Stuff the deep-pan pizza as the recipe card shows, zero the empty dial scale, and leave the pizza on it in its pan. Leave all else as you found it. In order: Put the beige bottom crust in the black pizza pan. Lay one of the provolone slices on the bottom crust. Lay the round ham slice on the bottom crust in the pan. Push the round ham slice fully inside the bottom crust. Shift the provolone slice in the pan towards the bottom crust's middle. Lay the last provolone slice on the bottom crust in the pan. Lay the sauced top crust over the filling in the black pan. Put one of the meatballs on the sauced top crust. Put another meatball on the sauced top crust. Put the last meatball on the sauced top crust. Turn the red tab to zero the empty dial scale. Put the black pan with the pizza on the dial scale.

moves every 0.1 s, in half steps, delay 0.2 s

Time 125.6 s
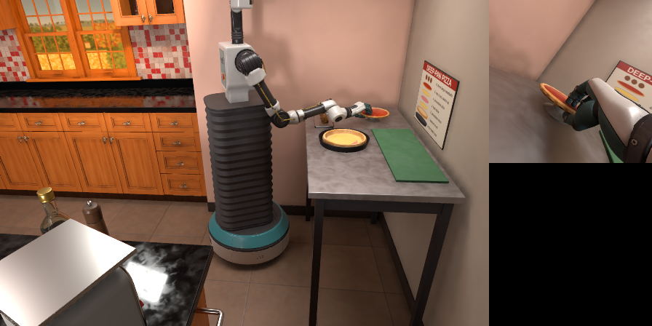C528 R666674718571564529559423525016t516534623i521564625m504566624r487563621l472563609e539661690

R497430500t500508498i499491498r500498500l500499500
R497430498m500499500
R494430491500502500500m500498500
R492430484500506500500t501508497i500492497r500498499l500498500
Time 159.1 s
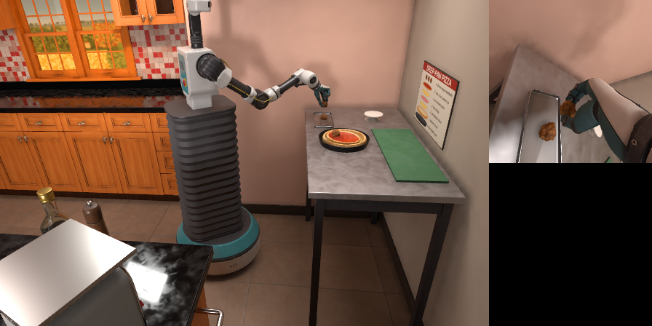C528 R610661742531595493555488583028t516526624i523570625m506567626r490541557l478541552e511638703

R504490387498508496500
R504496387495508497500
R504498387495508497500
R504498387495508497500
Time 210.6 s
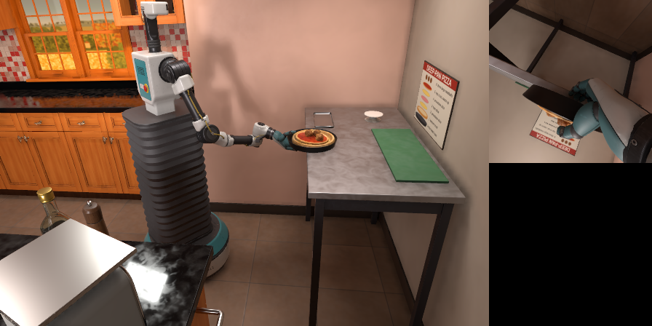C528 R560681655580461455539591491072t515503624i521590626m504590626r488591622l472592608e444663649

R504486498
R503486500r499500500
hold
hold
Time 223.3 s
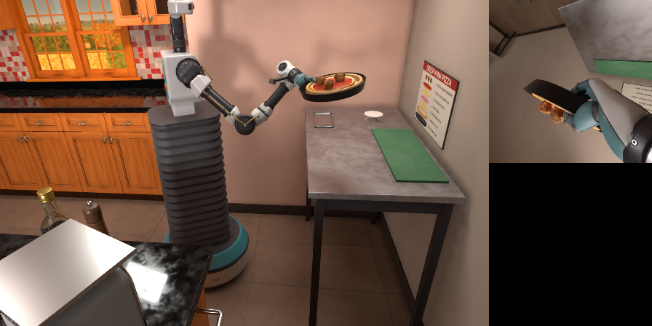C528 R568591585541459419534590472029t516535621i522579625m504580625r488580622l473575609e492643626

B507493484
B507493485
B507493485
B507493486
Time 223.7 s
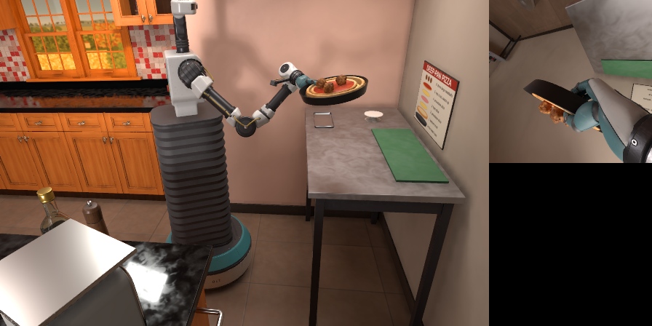C528 R567591575537459417532590470029t516535621i522579625m504580625r488580622l473575609e493643620

B506494486
B506494487
B505494488
B505495490
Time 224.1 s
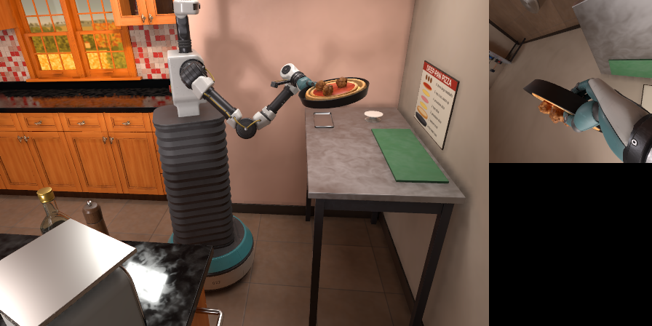C528 R566591567533459415531590469029t516535621i522579625m504580625r488580622l473575609e493643615

B504496491
B504496492
B503497493
B502498495
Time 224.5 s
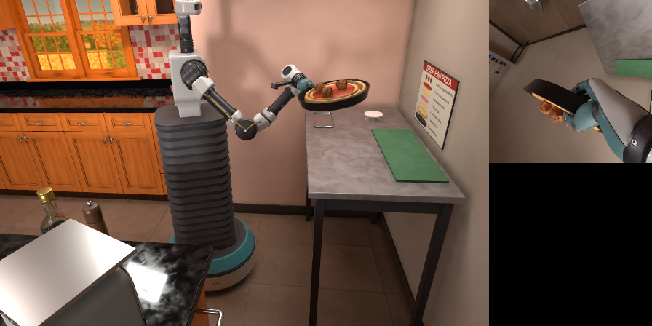C528 R565591561531459414530590468029t516535621i522579625m504580625r488580622l473575609e494643611

B502498496
hold
Rl501497500
B500500499
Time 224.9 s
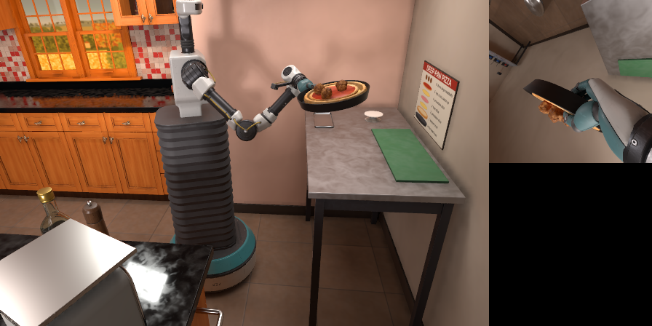C528 R564591558529459414530590467029t516535621i522579625m504580625r488580622l473575609e494643609

B501499498
B502498496
B503497494
B503497493
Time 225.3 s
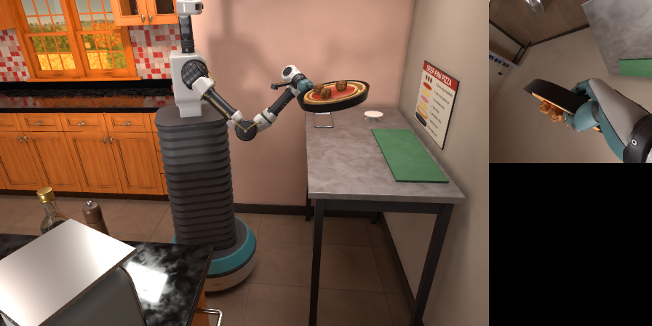C528 R564591557529459414530590467029t516535621i522579625m504580625r488580622l473575609e494643608

B504496492
B504496490
B505495489
B506494488
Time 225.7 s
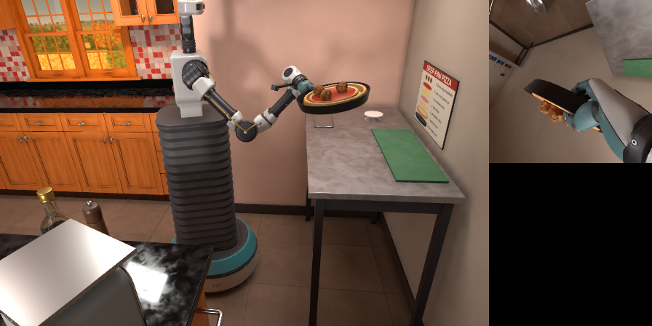C528 R563591553527459413529590467029t516535621i522579625m504580625r488580622l473575609e494643605

B506494487
B506494486
B507493486
B507493485
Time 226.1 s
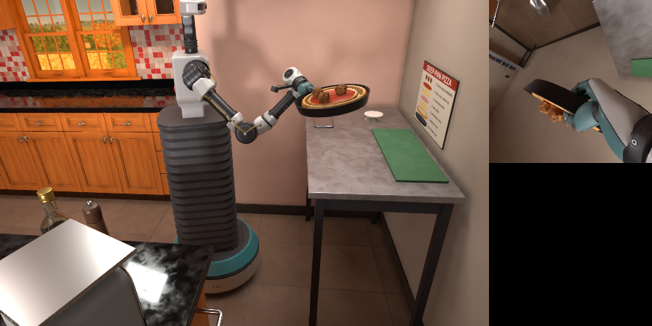C528 R561591546524459412527590466029t516535621i522579625m504580625r488580622l473575609e494643601

B507493485
B507492484
B507492484
B507493484
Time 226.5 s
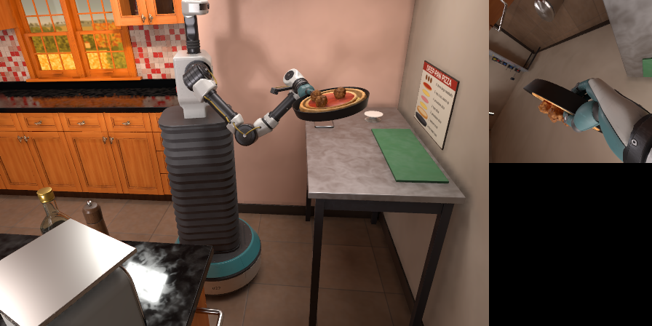C528 R558591537520459411526590464029t516535621i522579625m504580625r488580622l473575609e494643596

B507493484
B508492484
B507493485
B507493485
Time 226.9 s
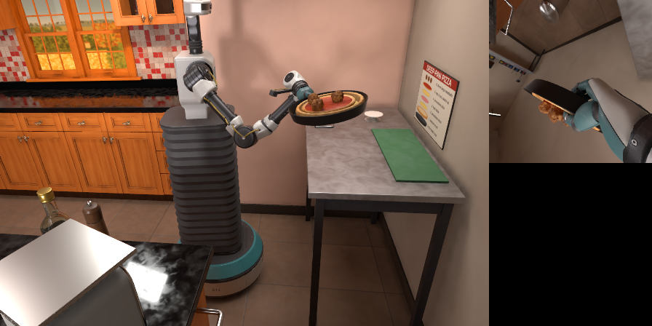C528 R554591528515459410524590463029t516535621i522579625m504580625r488580622l473575609e494643589

B507493486
B506494487
B505494488
B505495489
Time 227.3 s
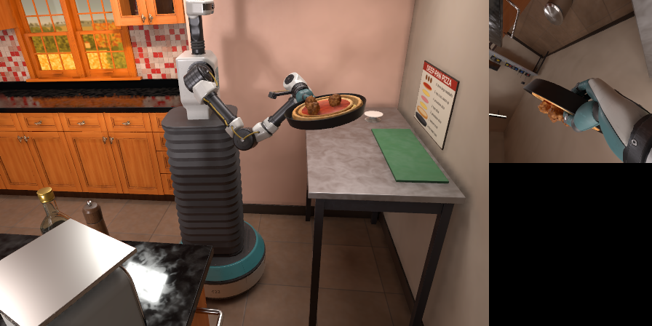C528 R551591520511459410522590462029t516535621i522579625m504580625r488580622l473575609e493643584

B505495489
B504496491
B504496492
B503497494
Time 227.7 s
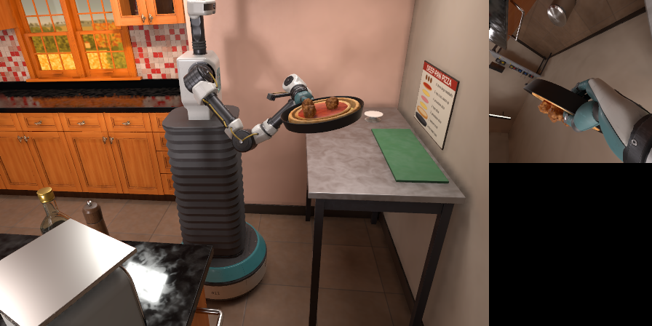C528 R548591514508459409521590461029t516535621i522579625m504580625r488580622l473575609e492643580

B502498495
B501499497
hold
B501499499
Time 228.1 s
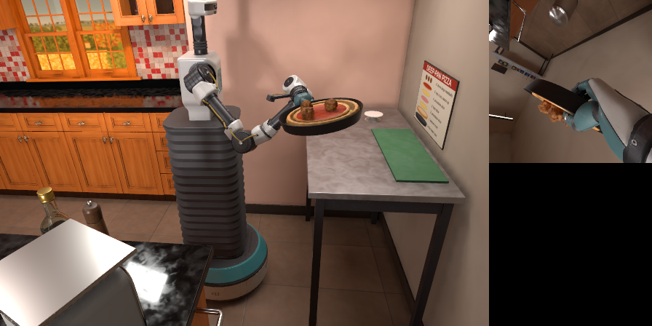C528 R547591510506459409520590461029t516535621i522579625m504580625r488580622l473575609e492643577

B501499498
B501499497
B502498496
B503497494
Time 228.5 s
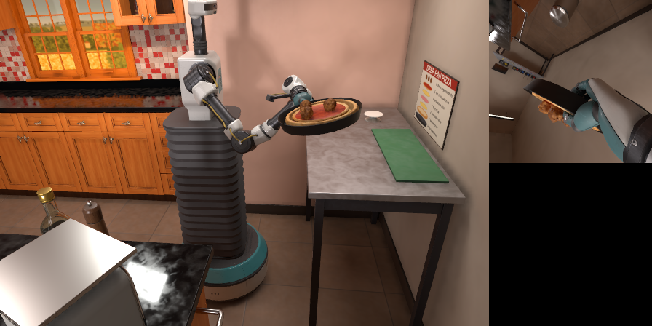C528 R546591510506459409520590461029t516535621i522579625m504580625r488580622l473575609e492643577

B503497493
B504496492
B505495490
B505495489
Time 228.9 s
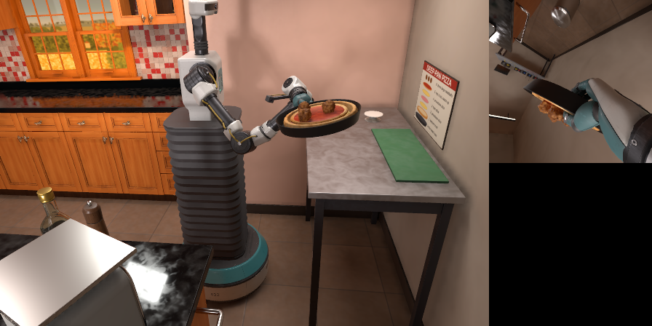C528 R545591507504459409519590460029t516535621i522579625m504580625r488580622l473575609e491643575

B505495488
B506494487
B507493486
B507493485
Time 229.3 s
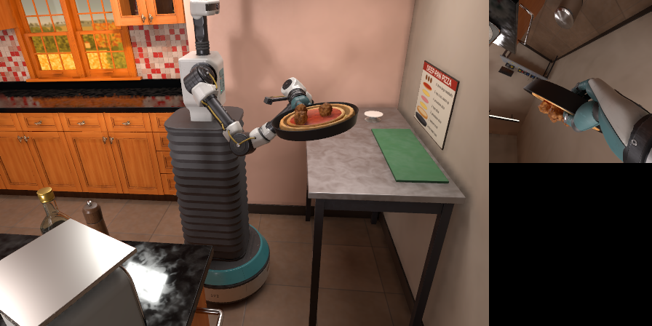C528 R541591501501459409518590460029t516535621i522579625m504580625r488580622l473575609e490643571

B507493485
Rr500495499l499498500 B507493485
B507492484
B507492484
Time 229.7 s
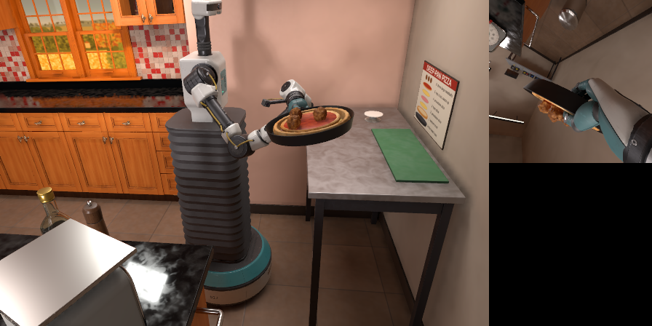C528 R537591493497459409516590459029t516535621i522579625m504580625r488580622l473575609e489643566

B507492484
B508493484
B508493484
B507493485
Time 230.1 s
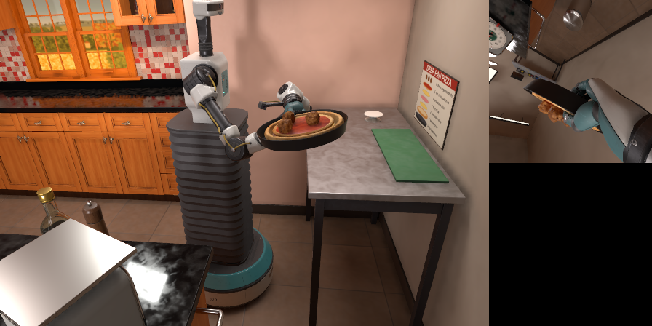C528 R531591485492459409514590458029t516535621i522579625m504580625r488579622l472575609e487643560

B506493486
B506493486
B506494486
B506495488
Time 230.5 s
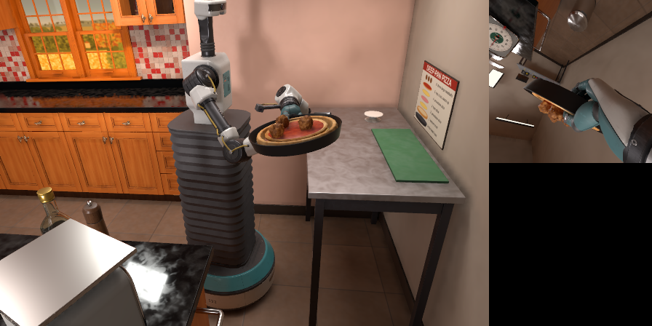C528 R526591478488459410512590458029t516535621i522579625m504580625r488579622l472575609e485643555

Rt500508498l500497500 B505495489
B505495490
B504496492
B503497493
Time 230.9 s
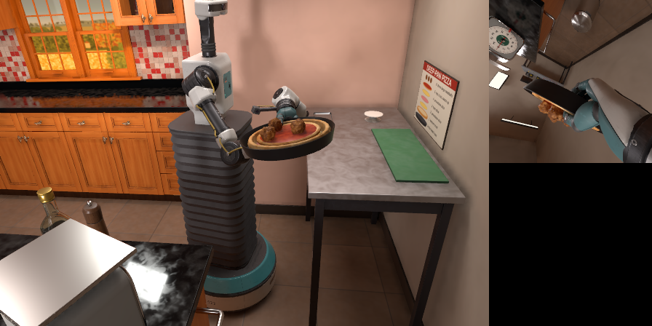C528 R521591472485459410511590457029t516535621i522579625m504580625r488579622l473575609e483643550

B502497494
B502498495
B502499497
hold
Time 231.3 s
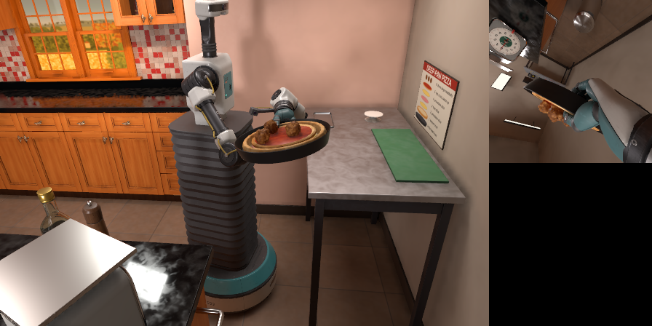C528 R518591469483459410510590457029t516535621i522579625m504580625r488579621l473574609e482643548

B500499499
B501499498
B502498497
B502497495
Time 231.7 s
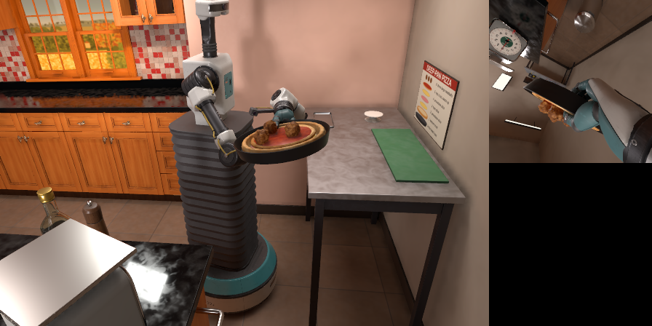C528 R517591469482459411509590457029t516535621i522579625m504580625r488579621l473574609e482643547

B503497493
B504496491
B505495490
B505495489
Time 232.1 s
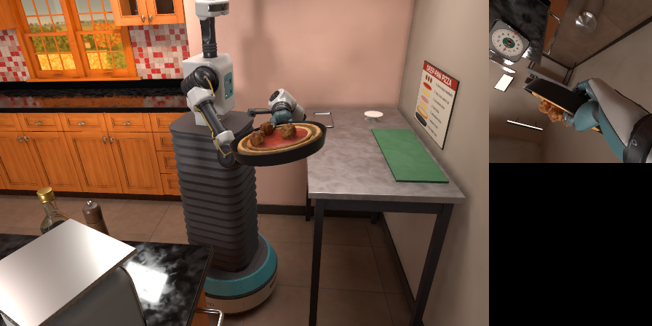C528 R515591466481459411509590457029t516535621i522579625m504580625r488579621l473574609e481643545

B506494487
B506494486
B507493486
B507493485
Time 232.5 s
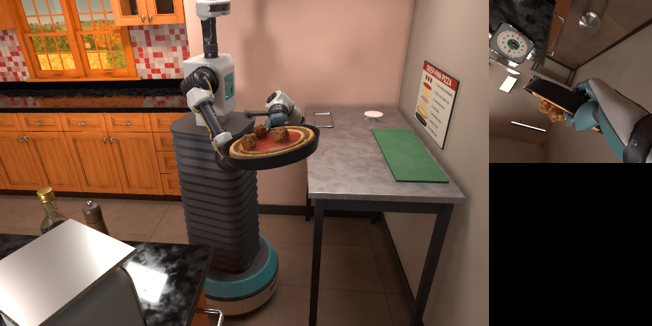C528 R510591461478459412507590456029t516535621i522579625m504580625r488579621l473574609e479643542

B507493484
B507493484
B507492484
B507492485
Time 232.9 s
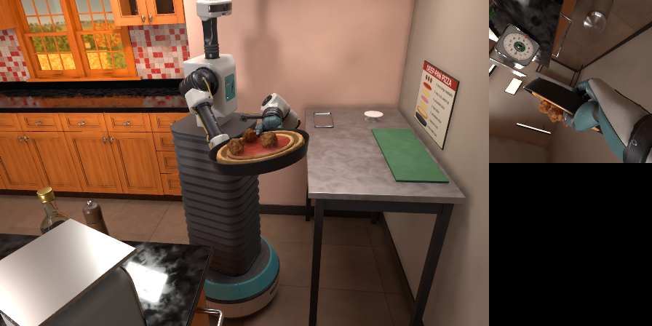C528 R503591455473459413505590456029t516535621i522579625m504580625r488579621l473574609e476643537

B508493485
Ri498477495r501495499l501497500 B507493485
B506493485
B506494486
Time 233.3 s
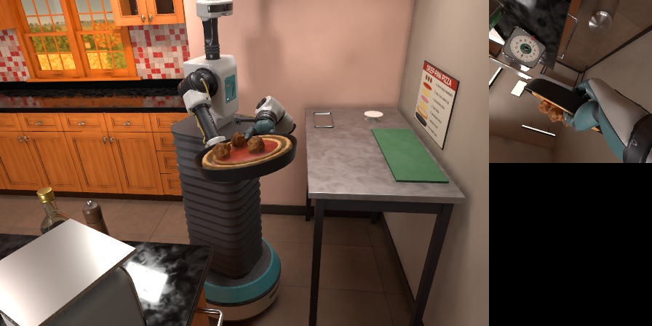C528 R496591448469459414503590456029t516535621i522579625m504580625r488579621l473574609e473643532

B506494487
B505494489
B505495490
B504496491
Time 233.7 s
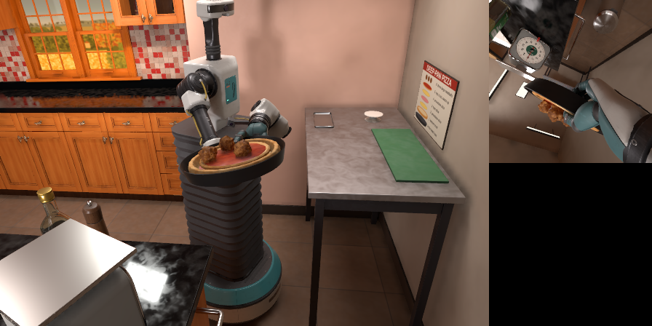C528 R489591444466459416501590456029t516536621i521579625m504580625r488579621l473574609e470643528

B503497493
B503498495
B502498496
hold
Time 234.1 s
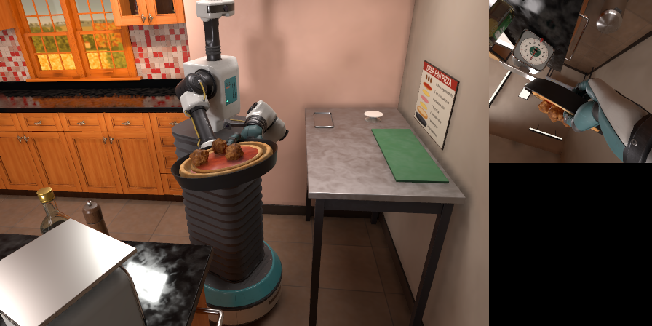C528 R486591441464459416500590456029t516536621i521579625m504580625r488579621l473574609e468643525

hold
B501500499
B502499497
B502498495
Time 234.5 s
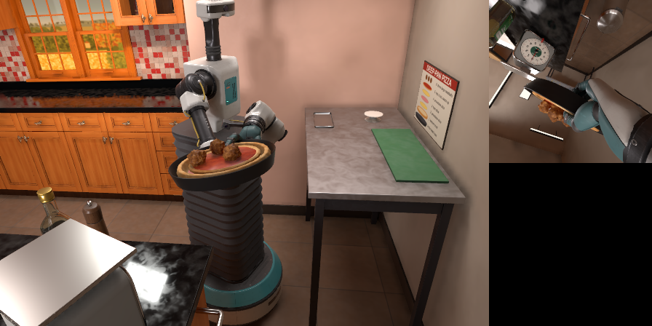C528 R485591440463459417500590456029t516536621i521579625m504580625r488579621l473574609e467643524

B503497493
B504496492
B505495490
B505494489
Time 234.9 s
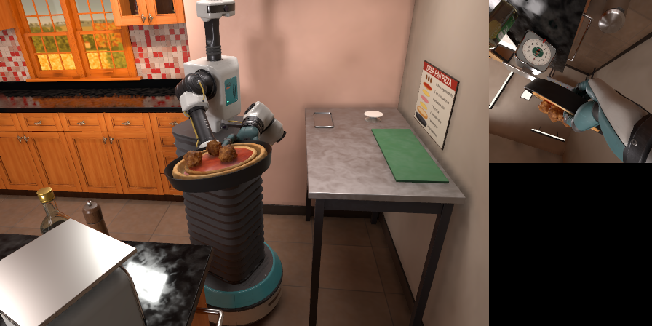C528 R482591438462459417499590456029t516536621i521579625m504579625r488579621l473574609e466643523

B505494488
B506494487
B507494486
B507493485
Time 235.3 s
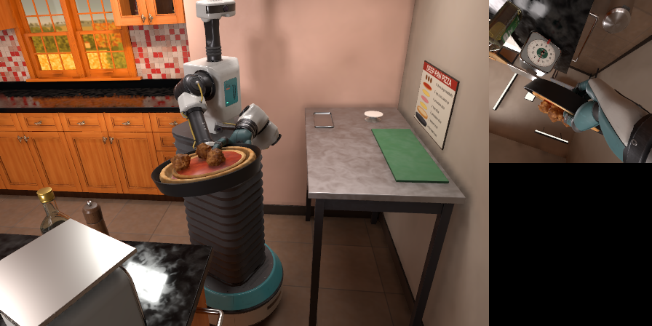C528 R476591434459459419498590456029t516536621i521579625m504580625r488579621l473574609e463643520

B507493485
B507493485
B507492484
B507492484
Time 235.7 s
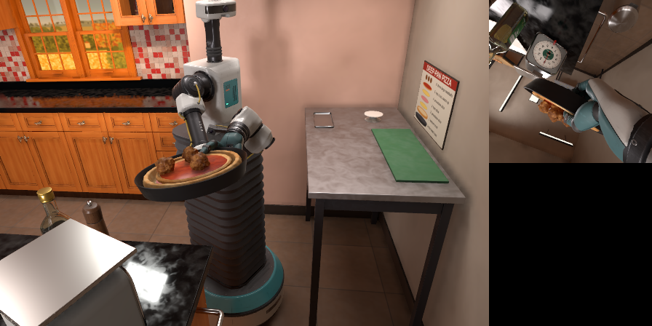C528 R469591430455459421496590456029t516536621i521579625m504579625r488579621l473574609e460643516

B507493484
B507493485
B507493485
B507494486
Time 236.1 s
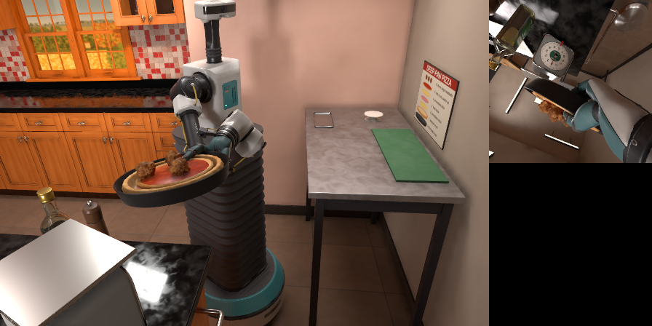C528 R460591425451459423493590456029t516536621i521579625m504579625r488579621l473574609e455643512

B506494487
B505494488
B505495489
B505496491
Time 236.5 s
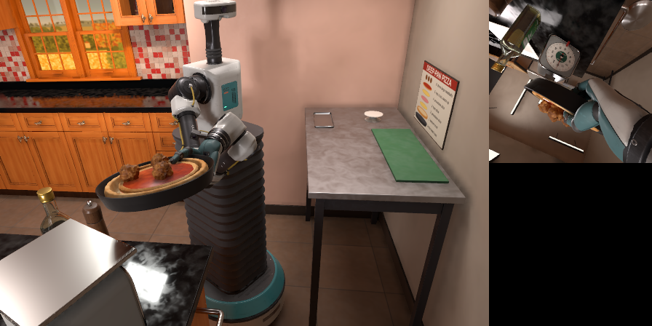C528 R453591422448459425491590457029t516536621i521579625m504579625r488578621l473574609e452643508

B504496493
Ri500477495r499495499l499498500 B503497494
B502498495
B501499497
